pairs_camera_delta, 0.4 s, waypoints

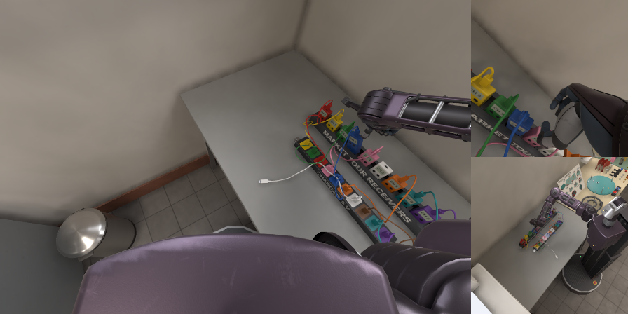R 422 -71 582, 15 51 85, 89 -44 11, 14, tips 14 21 90, 14 58 91, 6 37 62, -8 34 56, -18 33 50. Base. Head 0 63. Camera 1433, 0 -45 -89

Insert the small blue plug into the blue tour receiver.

position x=-17 y=+1 z=+18 rotation rx=-5.9 ry=+4.6 rz=-6.0 grip=-1 thumb thumb_x=+1 thumb_y=+0 thumb_z=+0 index index_x=+0 index_y=+0 index_z=+0 middle middle_x=+0 middle_y=+0 middle_z=+0 ring ring_x=+0 ring_y=+0 ring_z=+0 little little_x=+0 little_y=+0 little_z=+0 | base forward=+0 left=+0 turn_left=+0.0 | head pan=+0.1 tilt=-0.1
